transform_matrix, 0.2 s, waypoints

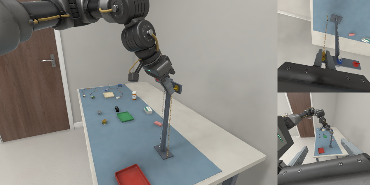R 465 -75 556, -8 97 -22, 96 13 23, 110. L 525 441 346, 57 11 -81, -18 98 0, 12. Camera 303 -10 519, 23 91 -36, 97 -23 2
right matrix: -0.258 0.963 -0.078 0.465 0.198 0.132 0.971 -0.075 0.946 0.235 -0.225 0.556; gripper: 0.110
left matrix: -0.799 -0.178 0.574 0.525 -0.143 0.984 0.106 0.441 -0.584 0.002 -0.812 0.346; gripper: 0.012

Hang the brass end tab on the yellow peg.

left matrix: -0.799 -0.178 0.575 0.530 -0.143 0.984 0.106 0.442 -0.585 0.002 -0.811 0.345; gripper: 0.009
